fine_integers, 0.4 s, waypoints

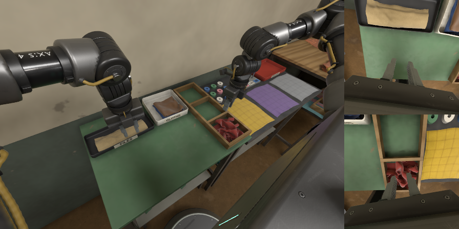R 396 -347 134, 0 0 -100, 12 -99 0, 26. L 493 80 172, 0 -7 -100, -18 -98 7, 30. Base. Camera 162 175 615, 52 -43 -74, -60 -80 5
39635,-34686,13355,31352,1938,-2,2631,49291,7986,17207,30568,-2799,76,2969,0,0,0

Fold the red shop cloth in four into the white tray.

39554,-32816,12179,29963,9195,157,2331,49299,7993,17202,30566,-2798,75,2969,2,1,0
